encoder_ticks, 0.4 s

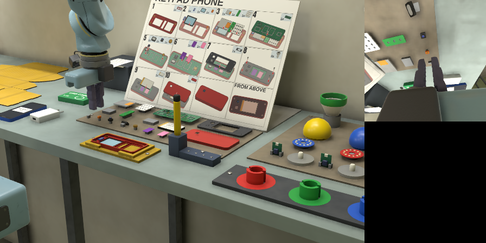R joints 10 36 20 115 -32 37 106, 515 44 43, 0 0 -100, -100 0 0, 12. Torso joints 525. Base. Camera -332 -830 421, 76 56 -34, 59 -81 -2
2158,2456,2276,3362,1688,2473,3257,12,525,0,0,2048

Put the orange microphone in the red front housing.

2148,2473,2263,3366,1686,2447,3271,12,525,0,0,2048
